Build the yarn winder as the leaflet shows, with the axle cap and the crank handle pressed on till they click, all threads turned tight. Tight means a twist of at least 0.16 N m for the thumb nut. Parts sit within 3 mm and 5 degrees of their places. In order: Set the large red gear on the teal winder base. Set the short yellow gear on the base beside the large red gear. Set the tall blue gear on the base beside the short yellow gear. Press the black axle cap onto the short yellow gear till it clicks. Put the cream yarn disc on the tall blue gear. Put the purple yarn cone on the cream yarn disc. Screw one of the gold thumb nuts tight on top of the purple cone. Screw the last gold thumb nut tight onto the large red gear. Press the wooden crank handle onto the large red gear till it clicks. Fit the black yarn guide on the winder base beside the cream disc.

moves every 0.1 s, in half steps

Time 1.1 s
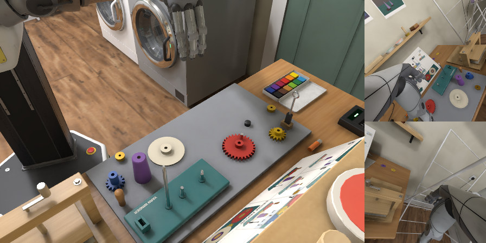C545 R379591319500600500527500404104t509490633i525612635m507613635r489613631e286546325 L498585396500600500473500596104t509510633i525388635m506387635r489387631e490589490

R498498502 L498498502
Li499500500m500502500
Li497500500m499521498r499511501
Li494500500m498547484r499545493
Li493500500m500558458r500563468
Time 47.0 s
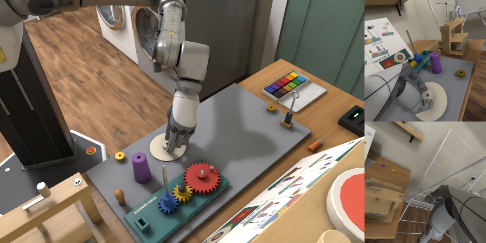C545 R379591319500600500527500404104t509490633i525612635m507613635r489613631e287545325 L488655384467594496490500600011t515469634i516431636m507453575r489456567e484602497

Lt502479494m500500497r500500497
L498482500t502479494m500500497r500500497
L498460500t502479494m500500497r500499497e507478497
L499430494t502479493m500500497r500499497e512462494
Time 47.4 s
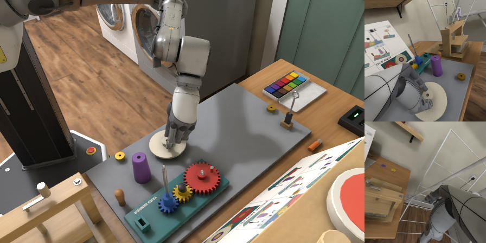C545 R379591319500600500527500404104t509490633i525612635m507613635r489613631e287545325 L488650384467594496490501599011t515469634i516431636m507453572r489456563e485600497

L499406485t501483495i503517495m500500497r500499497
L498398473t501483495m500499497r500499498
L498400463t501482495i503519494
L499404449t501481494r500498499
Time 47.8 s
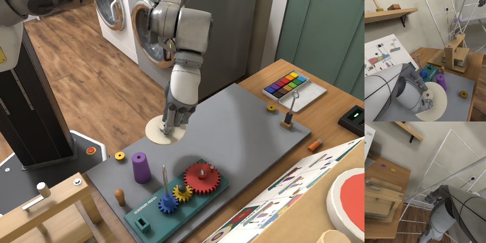C545 R379591319500600500527500404104t509490633i525612635m507613635r489613631e287545325 L488629377467594496490500599012t515469634i516430636m507452568r489455561e489590492

L500410438t501487497i502514496m500499499
L500420428t500491497i501510497e524416430
L497426421t500489497i502512497e520406422
L498438426t500486496i502514496e511406427
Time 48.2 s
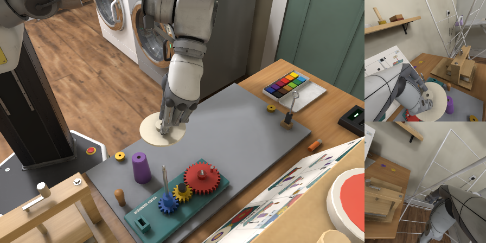C545 R379591319500600500527500404104t509490633i525612635m507613635r489613631e287546325 L488614363466594497490500600013t515470634i516431636m507451567r489453560e494573477

L502452437t501484495i503516495e508450436
L505466444t501482495i503518494e514528438
L503474433t501480494i503520493e518574420
L501486414t501479494i503521493
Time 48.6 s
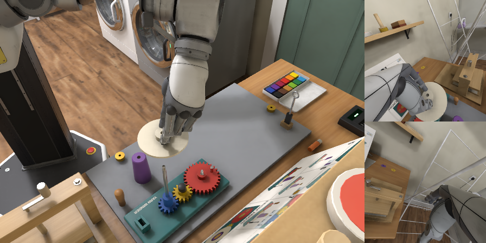C545 R379591320500600500527500404104t509490633i525612635m507613635r489613631e287546325 L490606346466594497490500600012t515469634i516431635m507451567r489453560e497573462

L497506421498500498500t501479494
L496528454t501479494
L495532487t501479494
L498516502t501479494
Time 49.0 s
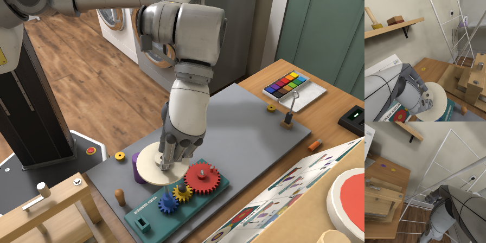C545 R379591319500600500527500404104t509490633i525612635m507613635r489613631e287546325 L490611337467594497490500600012t515469634i516431636m507451567r489453560e498583450

Lt500485496i502515496
L498500502t500490498i502510498
Lt500490497i502510497
Lt500490498
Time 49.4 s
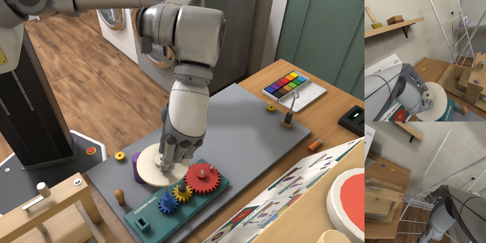C545 R379591319500600500527500404104t509490633i525612635m507613635r489613631e287546325 L490611337467594496490500600013t515470634i517431636m507451567r489453560e498583451

L498500502t500490498
L498504502t500489497
L498508502t500489497
L498508502t500489497
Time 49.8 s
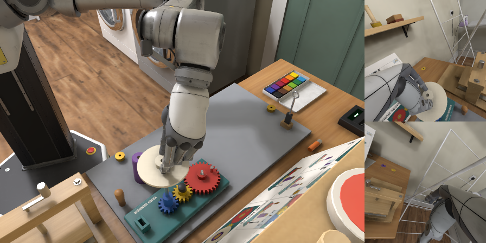C545 R379591319500600500527500404104t509490633i525612635m507613635r489613631e287546325 L490613337467594496490500600013t515470634i517431635m507451567r489453560e498584451

L498506502t500489498
L498506502t500489498
L498508502t500489498
L498508502t500489497
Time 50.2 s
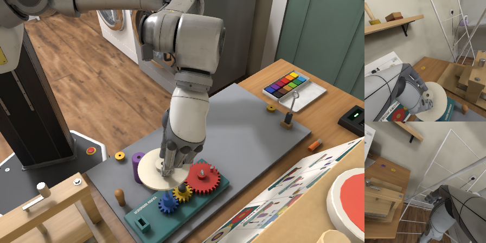C545 R379591319500600500527500404104t509490633i525612635m507613635r489613631e287546325 L490615337467594496490500600013t515470635i517431635m507451567r489453560e498585451

L498508502t500489497
L498506502t500489497
L498506502t500489497
L498508502t500489498
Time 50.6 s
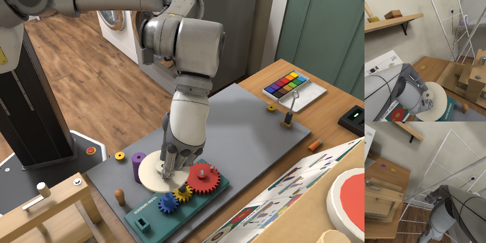C545 R379591319500600500527500404104t509490633i525612635m507613635r489613631e287546325 L490617337467594496490500600013t515470634i517431635m507451567r489453560e498586451

L498508502t500489498
L498506502t500489498
Lt500489497
Lt501489497
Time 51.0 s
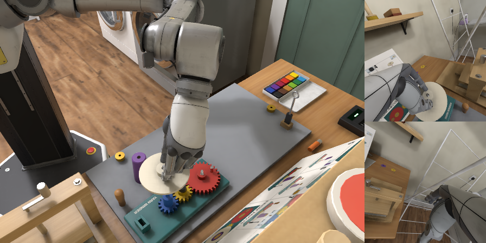C545 R379591319500600500527500404104t509490633i525612635m507613635r489613631e287546325 L490618337467594496490500600013t515470635i517431635m507451567r489453560e498586451

Lt501489497
Lt501489497
L498506502t501489497
L498524502t501489498
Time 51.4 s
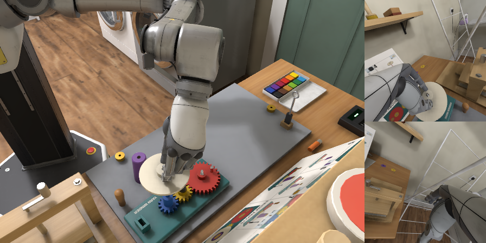C545 R379591319500600500527500404104t509490633i525612635m507613635r489613631e287546325 L490620337467594496490500600013t515470634i517431635m507451567r489453560e498587451

L498550502t501489498
L498572502t501489498
L498576502t501489497
L498568502t501489497
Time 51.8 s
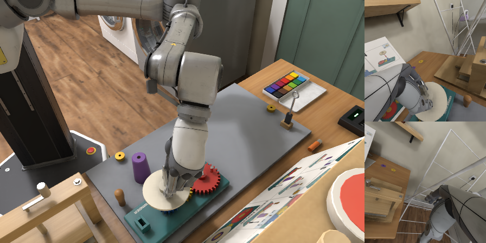C545 R379591319500600500527500404104t509490633i525612635m507613635r489613631e287546325 L490635337467594497490500600013t515470635i517431635m507451567r489453560e497593452

L498548502t501489497i501509498
L498526502t501489497
L498510502t501489497
L498502502t501489497
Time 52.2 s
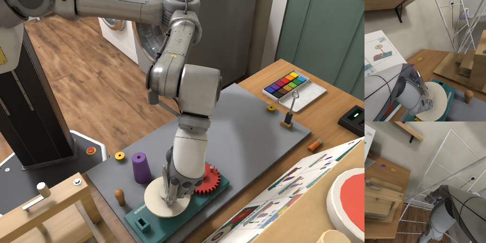C545 R379591319500600500527500404104t509490633i525612635m507613635r489613631e287546325 L490640337467594496490501600013t515470634i517430636m507451567r489453560e496597452

Lt501487497i502512497
Lt501485496i502514496
Lt501483496i502516495
Lt501483495i502516495
Lt501492498i501507498
L498500502t500501500i500499500
L498498500
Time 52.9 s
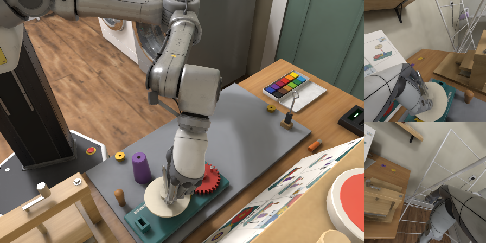C545 R379591319500600500527500404104t509490633i525612635m507613635r489613631e287546325 L490640337467594496490500600013t515470634i517430636m507451567r489453560e496597452

Lt500501500i500499500
L503486503500502500500t500501500i500499500
L511470507498506498500t500501500i500498500
L522458521499516494500t499505500i500494500m500501502r500501502
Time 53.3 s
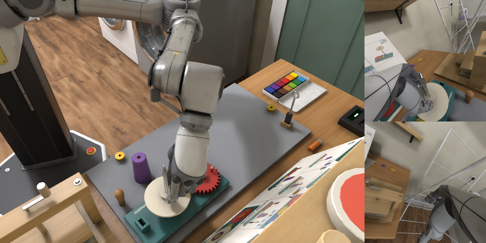C545 R379591319500600500527500404104t509490633i525612635m507613635r489613631e287546325 L491638337467595497492501600016t515472634i517428636m507451567r489453560e497596452

L533454542500526490500t499508500i500491500m500501506r500502505
L537462564501532488500t499510500i500489500r500503507
L534472575499534485500t499508500i500491500m499500507r500502507
L521482581499536485500m499500506r500501505
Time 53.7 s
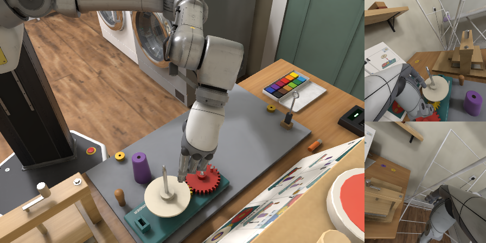C545 R379591319500600500527500404104t509490633i525612635m507613635r489613631e287546325 L499630349476597502514501599031t513482634i517417636m507452574r489456567e497588459

L502490580499536487500m499501506r500500504
L475498566499536487500
L448504550497536487500
L426508528496536489500e498492516
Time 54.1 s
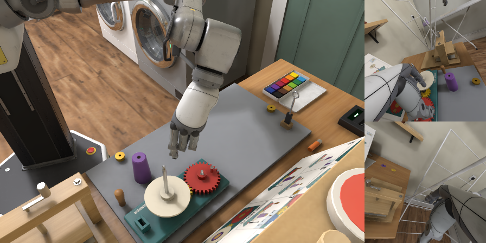C545 R379591319500600500527500404104t509490633i525612635m507613635r489613631e286546325 L495630363487599504539501592034t513484634i517415636m506453580r489456571e496581469

L414510509496536489500e501504496
L409510494494534488500
L409512484492534490500
L430510484494530492500
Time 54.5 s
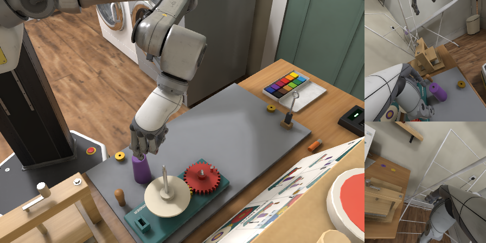C545 R379591319500600500527500404104t509490633i525612635m507613635r489613631e287546325 L480633363497600503559500581034t513484634i517415636m506453580r489456571e497584466

L455510490495522495500
L478506497497512497500
L492500500
hold
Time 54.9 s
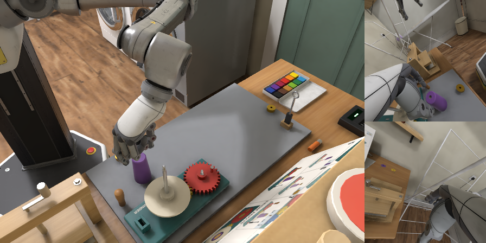C545 R379591319500600500527500404104t509490633i525612635m507613635r489613631e287546325 L472635360501600500570500572034t513484634i517415636m506453580r489456571e497587463

hold
L500522502t500499500i499501500
L499544504500502502500t501495500i500504500
L499540504i500505500
